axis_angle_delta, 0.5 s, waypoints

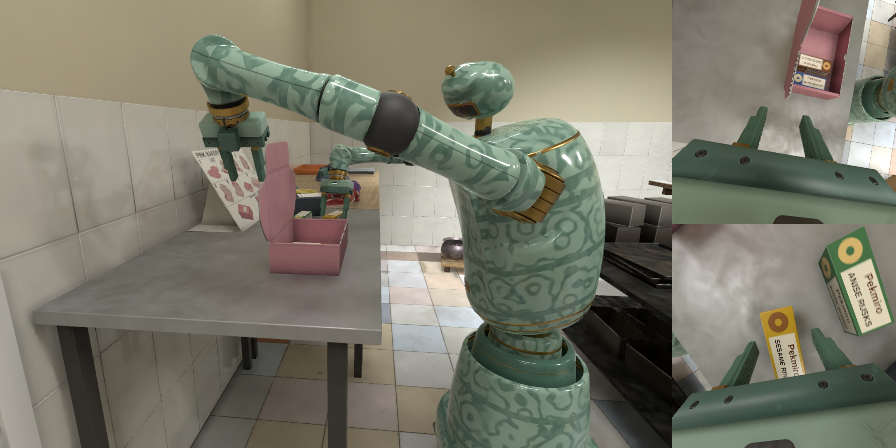R 564 -326 841, 9 29 -95, 95 -31 -1, 75. L 665 250 1047, -1 -47 -88, -100 0 1, 46. Base. Camera 405 957 1131, 11 -96 -25, -99 -12 0

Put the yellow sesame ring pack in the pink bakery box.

right position: -0.1 0.0 -0.7; rotation: 0.16 -0.94 -0.29 0.2
left position: 0.0 0.0 0.0
base: 0.0 0.0 0.0
